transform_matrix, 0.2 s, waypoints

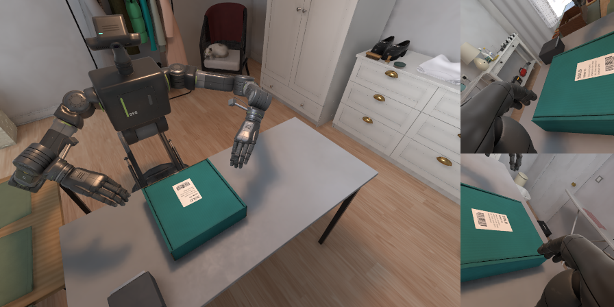R 511 -237 183, 15 17 -97, 68 70 23, 96, tips 15 -12 123, 21 106 124, 4 107 125, -12 107 121, -28 102 104. L 598 212 180, 14 -22 -97, -51 82 -26, 96, tips 15 13 123, 21 -106 124, 4 -106 126, -12 -107 122, -27 -103 103. Base. Camera 1069 -138 782, -59 38 -71, 56 83 -1
right matrix: -0.720 0.678 0.149 0.511 0.694 0.699 0.174 -0.237 0.014 0.229 -0.973 0.183; gripper: 0.096; thumb: 0.015 -0.012 0.123; index: 0.021 0.106 0.124; middle: 0.004 0.107 0.125; ring: -0.012 0.107 0.121; little: -0.028 0.102 0.104
left matrix: -0.849 -0.511 0.137 0.598 -0.529 0.820 -0.219 0.212 0.000 -0.258 -0.966 0.180; gripper: 0.096; thumb: 0.015 0.013 0.123; index: 0.021 -0.106 0.124; middle: 0.004 -0.106 0.126; ring: -0.012 -0.107 0.122; little: -0.027 -0.103 0.103
base: 0.000 0.000 0.000

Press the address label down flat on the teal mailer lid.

right matrix: -0.772 0.619 0.147 0.513 0.636 0.748 0.191 -0.260 0.008 0.240 -0.971 0.184; middle: 0.004 0.106 0.125; little: -0.028 0.104 0.103
left matrix: -0.846 -0.516 0.132 0.587 -0.533 0.818 -0.216 0.229 0.004 -0.253 -0.967 0.181; thumb: 0.015 0.014 0.123; index: 0.021 -0.105 0.124; middle: 0.004 -0.106 0.125; ring: -0.012 -0.107 0.121; little: -0.028 -0.104 0.103
